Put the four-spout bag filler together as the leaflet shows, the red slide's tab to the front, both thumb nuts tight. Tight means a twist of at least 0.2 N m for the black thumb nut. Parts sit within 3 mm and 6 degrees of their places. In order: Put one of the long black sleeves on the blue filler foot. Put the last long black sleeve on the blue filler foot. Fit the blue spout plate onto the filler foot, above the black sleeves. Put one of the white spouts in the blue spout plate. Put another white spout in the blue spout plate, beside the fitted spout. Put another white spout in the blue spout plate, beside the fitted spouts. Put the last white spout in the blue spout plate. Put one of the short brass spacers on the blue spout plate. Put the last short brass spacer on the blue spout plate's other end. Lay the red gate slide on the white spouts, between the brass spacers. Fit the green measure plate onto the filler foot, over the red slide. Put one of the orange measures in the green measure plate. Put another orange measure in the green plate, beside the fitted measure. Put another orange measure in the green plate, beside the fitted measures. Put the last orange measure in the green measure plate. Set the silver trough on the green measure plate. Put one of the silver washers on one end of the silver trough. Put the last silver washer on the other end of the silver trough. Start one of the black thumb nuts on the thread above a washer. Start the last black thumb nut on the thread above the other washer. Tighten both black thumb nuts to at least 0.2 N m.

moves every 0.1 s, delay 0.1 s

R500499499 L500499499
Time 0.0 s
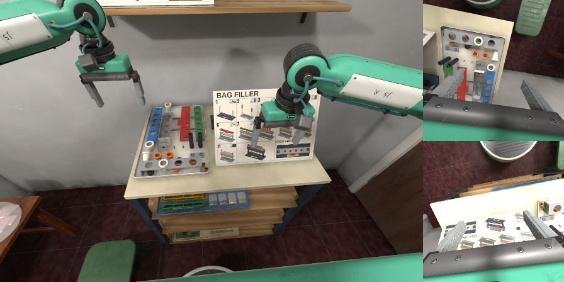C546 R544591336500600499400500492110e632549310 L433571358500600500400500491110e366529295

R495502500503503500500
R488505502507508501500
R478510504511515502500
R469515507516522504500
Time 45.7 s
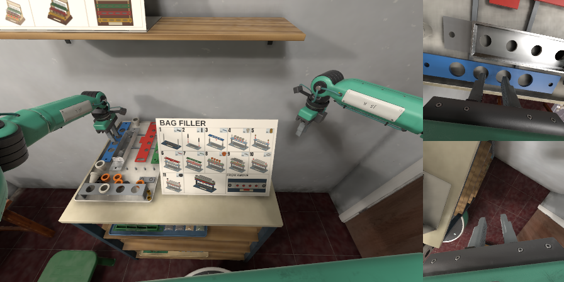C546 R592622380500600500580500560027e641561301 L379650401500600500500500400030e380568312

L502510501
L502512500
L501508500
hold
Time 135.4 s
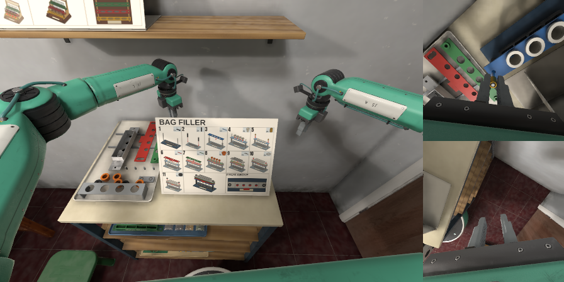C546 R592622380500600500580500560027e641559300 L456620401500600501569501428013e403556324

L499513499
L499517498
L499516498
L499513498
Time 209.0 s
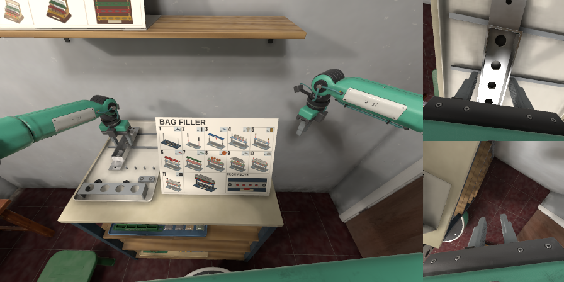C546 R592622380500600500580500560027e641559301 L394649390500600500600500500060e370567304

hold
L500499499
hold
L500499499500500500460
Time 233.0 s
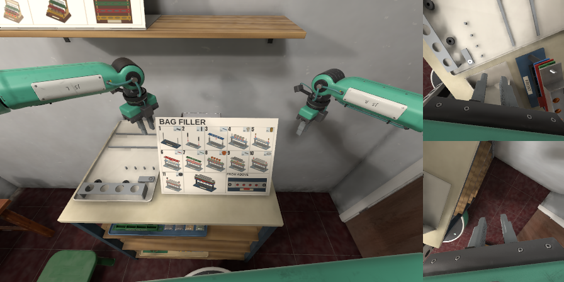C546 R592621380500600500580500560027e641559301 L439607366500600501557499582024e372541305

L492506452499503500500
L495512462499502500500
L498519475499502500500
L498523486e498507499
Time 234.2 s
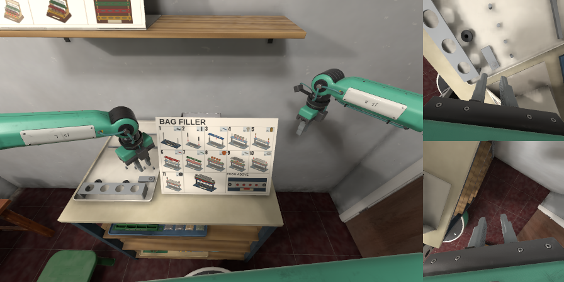C546 R592621380500600500580500560027e641559301 L436634346500600500561500579024e361552296

L499526499
L499525499
L500524498
L500520498
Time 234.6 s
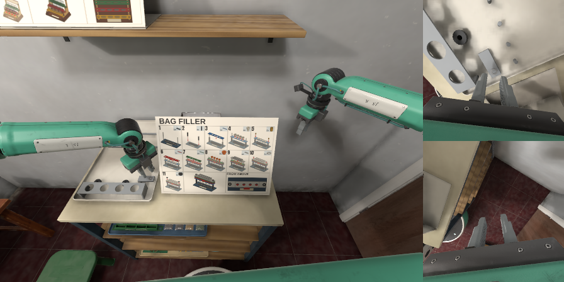C546 R592621380500600500580500560027e641559301 L435645346500600500561500579024e363556298

L500511499
hold
hold
hold
hold
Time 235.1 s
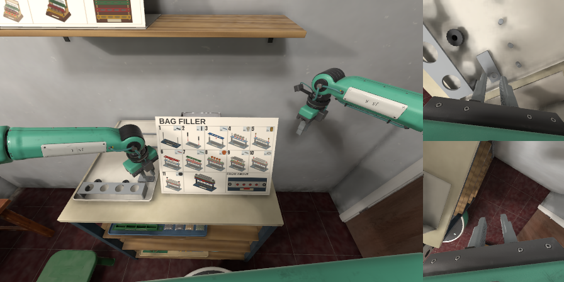C546 R592621380500600500580500560027e641559301 L436649346500600500561500579024e364559299

hold
L500499500
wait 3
L500504499
L500508499501500500500
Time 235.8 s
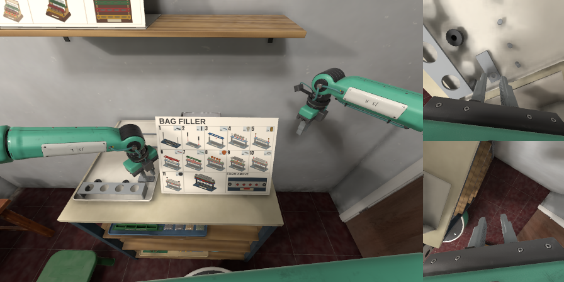C546 R592621380500600500580500560027e641559301 L436649346500600500561500579024e364559299

L500509499
L500507499
hold
hold
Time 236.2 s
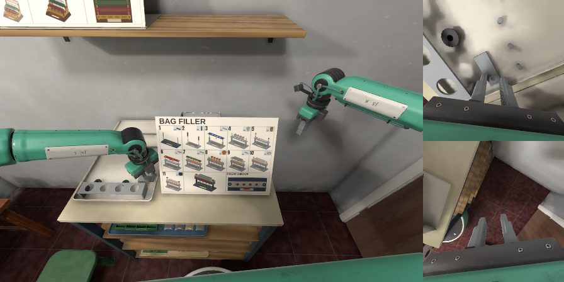C546 R592621380500600500580500560027e641559301 L436652346500600501561500579024e364561299

L499500499500500500476
hold
hold
hold
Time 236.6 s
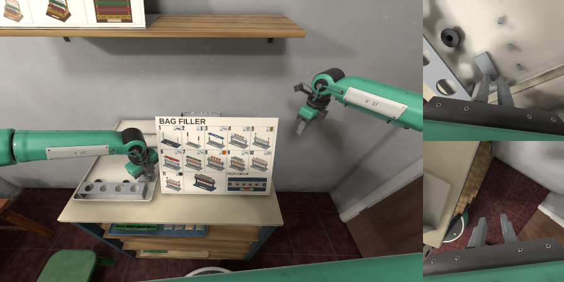C546 R592621380500600500580500560027e641559301 L436653346500600501561500579015e364561299

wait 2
L500489499
L500476499
Re499500502 L500461499e496480496
L499453499e496476495
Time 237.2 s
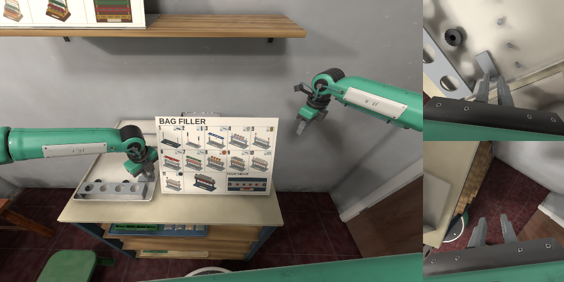C546 R592621380500600500580500560027e641559301 L436648346500600501561499579015e363559298

L498449502500501500500e496477494
L495453506500503500500e498479495
L489465517499508500500
L484476530499513500500
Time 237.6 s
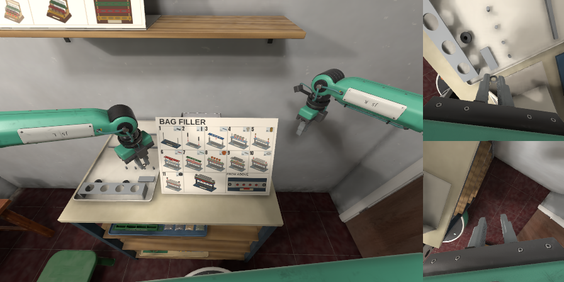C546 R592621380500600500580500560027e641559301 L435629347500600501562499578015e361549295

L484486541500520500500
L489489548501525500500
L502489549501528500500
L516489547501529500500
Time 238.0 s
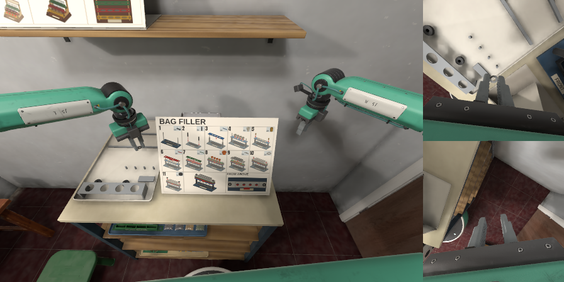C546 R592621380500600500580500560027e641559301 L429621363500600500581500559015e365547299

L528489542501529500500
L534489539501529500500
L537489537501529500500
L537490535501528500500e548500529
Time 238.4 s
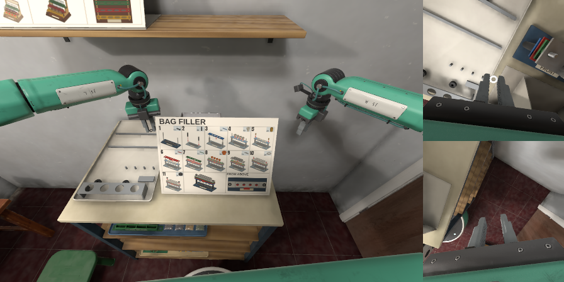C546 R592621380500600500580500560027e641559301 L439616382501600500598499520015e379548311

L533491533501526500500
L527493530501523500500
L518497522501517500500
L509500513501510500500
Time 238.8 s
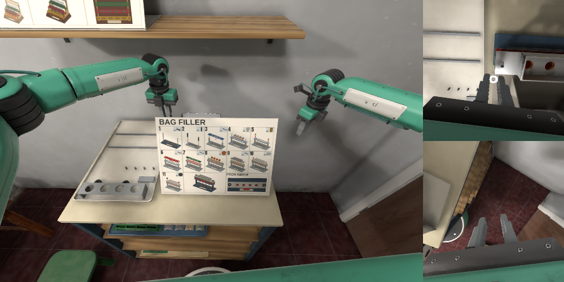C546 R592622380500600500580500560027e641559300 L452613396500600499598499482015e397548322

L502501505501505500500
hold
hold
hold
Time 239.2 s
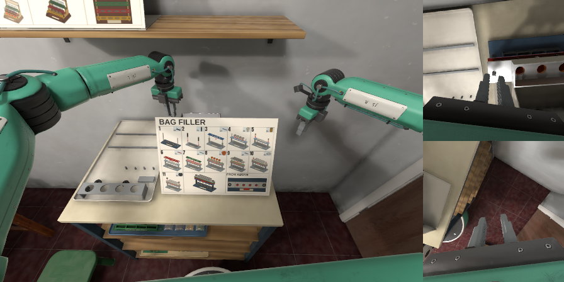C546 R592621380500600500580500560027e641559300 L455613400500600500596500472015e402549323

L500504499
L500507499
L500508499
L499507499
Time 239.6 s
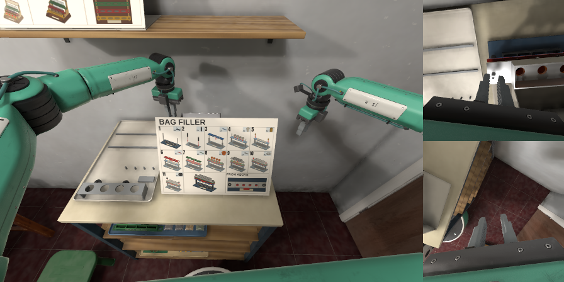C546 R592621380500600500580500560027e641559300 L455615400500600500596500472015e402550324

L499507498
L501508497
L500511497
L500513497
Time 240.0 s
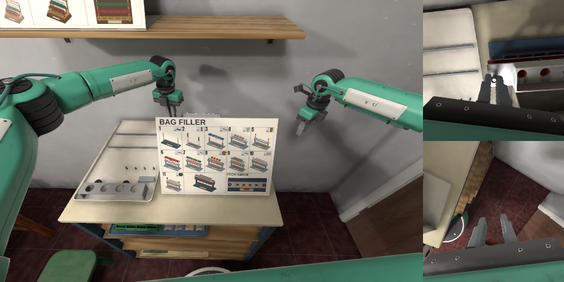C546 R592621380500600500580500560027e641559301 L455617401500600501596500473010e403551324

L500512498
L500512498
hold
hold
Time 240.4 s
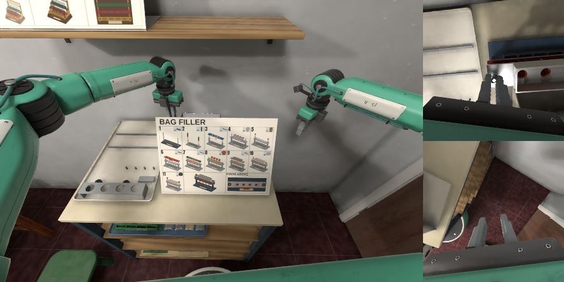C546 R592621380500600500580500560027e641559302 L455617401500600501596500472010e403552325

hold
L500508498
L500505498500500500500
L500502498
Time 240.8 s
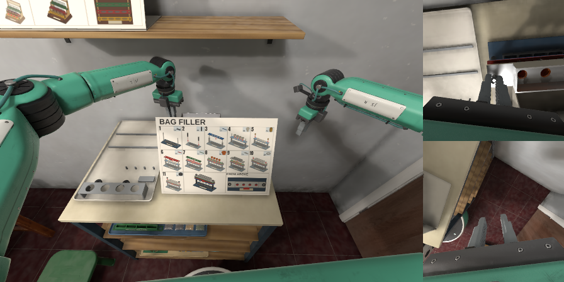C546 R592622380500600500580500560027e641559302 L455617401500600501596500473009e403552325

L500500498
L500499498
L500499498500500500511
hold
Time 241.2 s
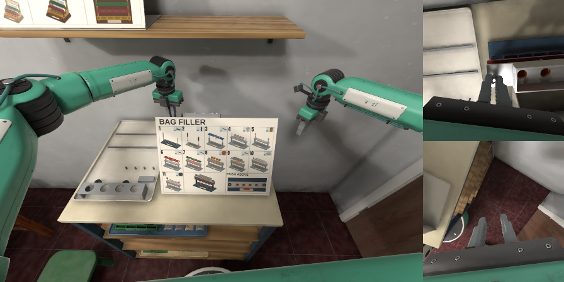C546 R592621380500600500580500560027e641559301 L455617401500600501596500473007e402551324

L500500498
hold
hold
hold
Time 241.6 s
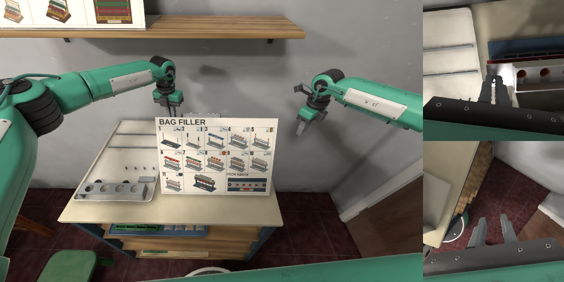C546 R592621380500600500580500560027e641559300 L455617401500600501596500473007e402551324

hold
hold
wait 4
L499496499
L498494499
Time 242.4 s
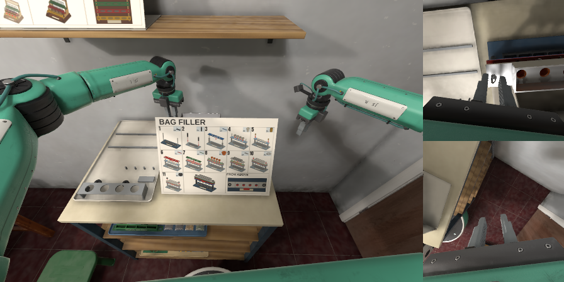C546 R592621380500600500580500560027e641559300 L456617400500600500596500473020e402551324

L496494500
L495496500
L494497500
L494498500
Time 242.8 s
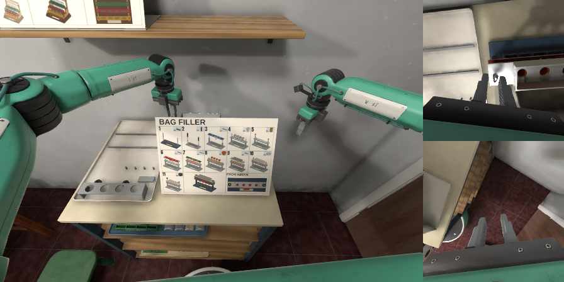C546 R592621380500600500580500560027e641559300 L454615401500600501596500473020e402551324

L495499500
L496500499
L497500499
L497500499
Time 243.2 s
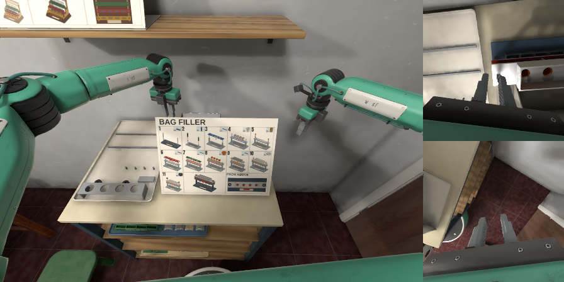C546 R592621380500600500580500560027e641559300 L453615401500600500596500473020e401551323

L497500499
L497500499
hold
hold
